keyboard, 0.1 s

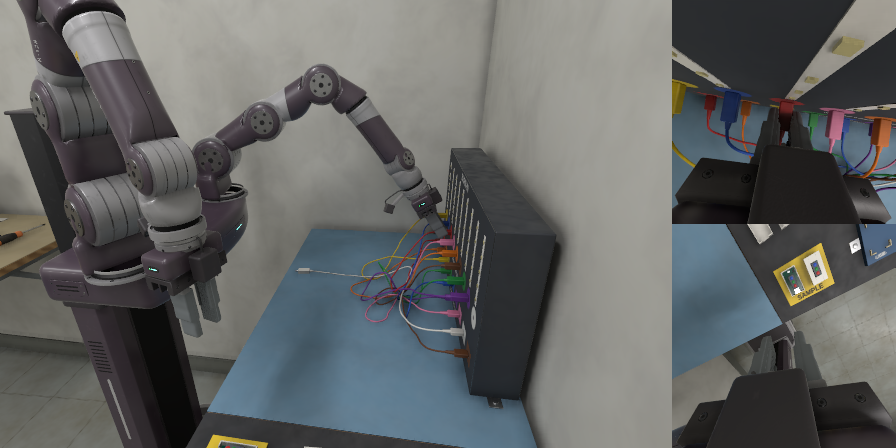R -203 331 432, 5 100 -3, -46 0 -89, 26. L 275 422 916, 53 84 -10, -17 0 -99, 15. Base. Camera 562, -1 40 92, 100 3 0

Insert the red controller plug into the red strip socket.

R> d1 L> a4 f2 w1 j1 x15
